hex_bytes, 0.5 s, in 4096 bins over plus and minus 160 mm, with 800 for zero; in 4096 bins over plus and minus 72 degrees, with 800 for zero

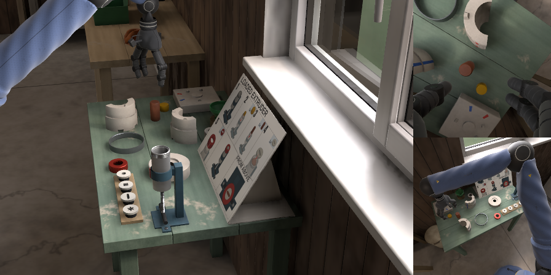R -205 835 2060, -1 100 -1, -64 0 77, 95, tips 0 -64 177, 15 53 178, -15 53 178. Base. Camera 990, 0 47 88, 100 0 0

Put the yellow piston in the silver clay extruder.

56C805C268038009949528008C2801800778801800778801800800800
